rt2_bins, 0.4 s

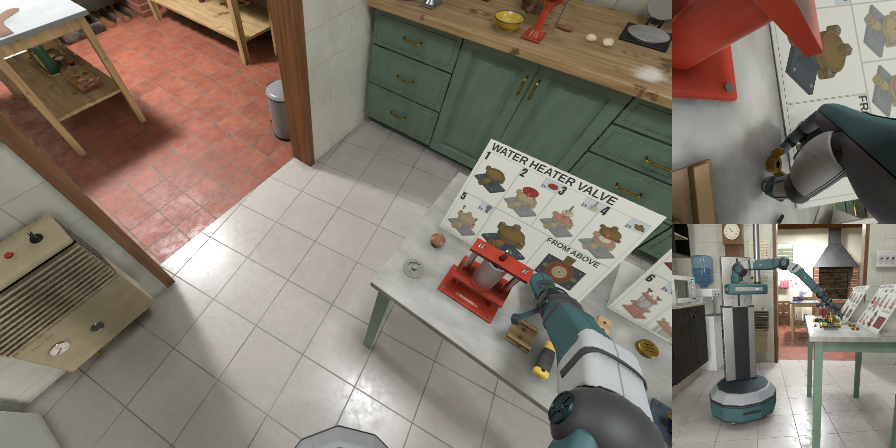R 410 667 814, 45 3 -89, -7 100 0, 22, tips 14 21 124, 15 73 125, 6 44 75. Base. Head 102 56. Camera -75 242 1648, -12 55 -83, 98 21 0

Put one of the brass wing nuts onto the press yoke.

0 128 129 128 128 128 128 215 128 132 128 128 125 128 128 128 128 128 128 128 128 128
